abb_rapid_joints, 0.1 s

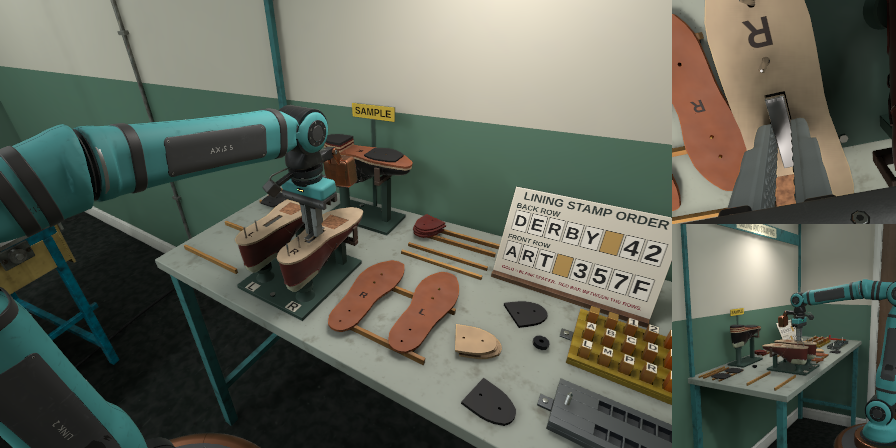R joints 20 -11 110 0 80 -5, 518 -164 162, 1 -1 -100, 26 97 0, 12. Camera -123 -499 611, 78 34 -52, 36 -93 -7
MoveAbsJ [19.7,-10.8,110.3,-0.2,79.6,-4.7], vmax, fine, tool0;
g_MoveTo 12.3;

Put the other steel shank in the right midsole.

MoveAbsJ [19.8,-10.7,110.8,-0.2,79.1,-4.7], vmax, fine, tool0;
g_MoveTo 9.5;
